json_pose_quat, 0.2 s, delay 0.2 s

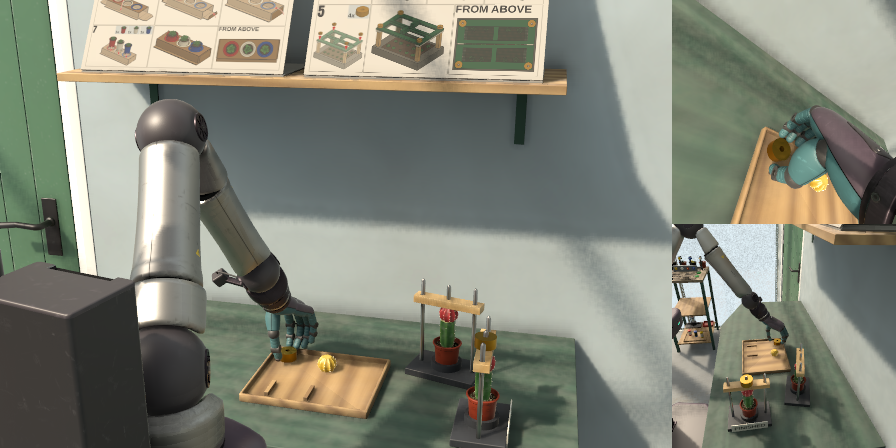R 591 143 32, 0 0 -100, 100 4 0, 43, tips 15 18 124, 21 76 126, 4 76 126, -13 76 122, -28 78 109. Camera -613 -582 739, 85 43 -31, 45 -89 -1
{"arm": {"position": [0.591, 0.143, 0.032], "rotation": [0.002, 0.695, 0.719, -0.002], "gripper": 0.043, "thumb": [0.015, 0.018, 0.124], "index": [0.021, 0.076, 0.126], "middle": [0.004, 0.076, 0.126], "ring": [-0.013, 0.076, 0.122], "little": [-0.028, 0.078, 0.109]}}

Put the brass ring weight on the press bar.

{"arm": {"position": [0.576, 0.142, 0.027], "rotation": [0.001, 0.694, 0.720, -0.002], "thumb": [0.015, 0.019, 0.124], "index": [0.021, 0.075, 0.126]}}
